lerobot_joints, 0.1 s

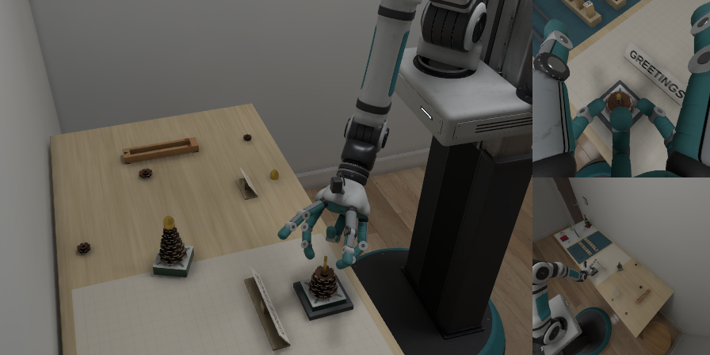R joints -38 33 131 -15 -35 149, 477 378 108, 50 58 -65, 11 -78 -62, 83, tips 0 -96 145, 104 -33 136, 18 25 147, 12 -17 94, -29 -10 146. Torso joints 760. Base. Camera 785 1111 891, -20 -77 -60, -97 25 0
{"j1.pos": -38.3, "j2.pos": 33.0, "j3.pos": 131.5, "j4.pos": -14.9, "j5.pos": -34.8, "j6.pos": 149.1, "grip.pos": 52, "thumb_x.pos": 0.0, "thumb_y.pos": -96.1, "thumb_z.pos": 144.7, "index_x.pos": 103.5, "index_y.pos": -33.4, "index_z.pos": 136.0, "middle_x.pos": 18.3, "middle_y.pos": 24.9, "middle_z.pos": 147.1, "ring_x.pos": 12.4, "ring_y.pos": -17.3, "ring_z.pos": 93.6, "little_x.pos": -29.2, "little_y.pos": -9.9, "little_z.pos": 146.4, "t1.pos": 759.6, "forward.pos": 0.0, "left.pos": 0.0, "turn_left.pos": 0.0}

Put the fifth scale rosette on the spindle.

{"j1.pos": -35.2, "j2.pos": 27.1, "j3.pos": 135.8, "j4.pos": -14.5, "j5.pos": -33.1, "j6.pos": 149.5, "grip.pos": 52, "thumb_x.pos": 0.0, "thumb_y.pos": -96.3, "thumb_z.pos": 144.6, "index_x.pos": 102.8, "index_y.pos": -33.6, "index_z.pos": 135.7, "middle_x.pos": 18.3, "middle_y.pos": 25.1, "middle_z.pos": 147.0, "ring_x.pos": 12.5, "ring_y.pos": -17.3, "ring_z.pos": 93.3, "little_x.pos": -29.1, "little_y.pos": -9.8, "little_z.pos": 146.5, "t1.pos": 759.5, "forward.pos": -0.1, "left.pos": -0.2, "turn_left.pos": 0.0}
